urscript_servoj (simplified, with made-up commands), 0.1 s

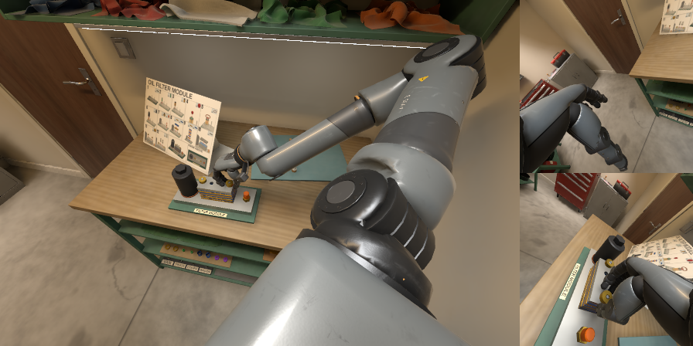R joints 43 109 -79 139 33 -26 62, 451 -293 118, -1 0 -100, 95 30 -1, 27, tips 16 25 123, 25 68 124, 6 69 124, -13 41 65. L joints 20 47 -7 128 39 -97 36, 541 272 254, 0 0 -100, -100 0 0, 96, tips 17 13 122, 29 -106 123, 6 -107 125, -18 -107 121. Torso joints 730. Base. Head -48 48. Camera 102 -59 623, 45 -50 -74, -74 -67 0
right: servoj([0.7493, 1.8941, -1.3794, 2.4177, 0.5829, -0.4523, 1.0892])
right: rq_move(182)
right: set_thumb([0.016, 0.025, 0.123])
right: set_index([0.025, 0.068, 0.124])
right: set_middle([0.006, 0.069, 0.124])
right: set_ring([-0.013, 0.041, 0.065])
left: servoj([0.3465, 0.8250, -0.1136, 2.2372, 0.6851, -1.6926, 0.6302])
left: rq_move(0)
left: set_thumb([0.017, 0.013, 0.122])
left: set_index([0.029, -0.106, 0.123])
left: set_middle([0.006, -0.107, 0.125])
left: set_ring([-0.018, -0.107, 0.121])
set_torso([0.730])
set_base([0.000, 0.000, 0.0000])
set_head([-0.8387, 0.8386])

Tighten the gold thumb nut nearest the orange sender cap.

right: servoj([0.8092, 1.9042, -1.3782, 2.3911, 1.0116, -0.3414, 0.5190])
right: rq_move(181)
right: set_thumb([0.017, 0.025, 0.124])
right: set_index([0.025, 0.069, 0.125])
right: set_ring([-0.013, 0.040, 0.066])
left: servoj([0.3459, 0.8254, -0.1132, 2.2381, 0.6851, -1.6927, 0.6302])
set_base([0.000, 0.000, 0.0001])
